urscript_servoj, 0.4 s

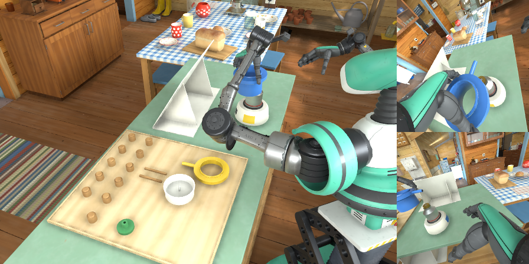R joints 76 40 -31 67 -78 80 -172, 636 -200 201, -28 71 -65, 92 39 4, 96, tips 15 -12 123, 21 106 124, 4 106 125, -13 107 122, -28 104 102. L joints 94 38 -48 100 62 -101 45, 577 143 260, -3 -7 -100, -100 6 2, 96, tips 15 24 117, 22 -116 118, 5 -116 120, -13 -113 119, -28 -108 100. Torso joints 166. Base. Camera -385 715 858, 73 -27 -63, -35 -94 0
servoj([1.3180, 0.7044, -0.5324, 1.1681, -1.3670, 1.3995, -3.0082]) # right
rq_move(0) # right
set_thumb([0.015, -0.012, 0.123]) # right
set_index([0.021, 0.106, 0.124]) # right
set_middle([0.004, 0.106, 0.125]) # right
set_ring([-0.013, 0.107, 0.122]) # right
set_little([-0.028, 0.104, 0.102]) # right
servoj([1.6460, 0.6718, -0.8353, 1.7461, 1.0812, -1.7583, 0.7874]) # left
rq_move(0) # left
set_thumb([0.015, 0.024, 0.117]) # left
set_index([0.022, -0.116, 0.118]) # left
set_middle([0.005, -0.116, 0.120]) # left
set_ring([-0.013, -0.113, 0.119]) # left
set_little([-0.028, -0.108, 0.100]) # left
set_torso([0.166])
set_base([0.000, 0.000, 0.0000])

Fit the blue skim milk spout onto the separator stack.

servoj([1.3178, 0.7049, -0.5321, 1.1703, -1.3667, 1.3994, -3.0063]) # right
servoj([1.7438, 0.4085, -0.9613, 1.4706, 0.8964, -1.7559, 0.9463]) # left
set_thumb([0.011, 0.009, 0.122]) # left
set_index([0.020, -0.101, 0.123]) # left
set_middle([0.006, -0.107, 0.122]) # left
set_ring([-0.012, -0.102, 0.122]) # left
set_base([0.000, 0.000, 0.0001])
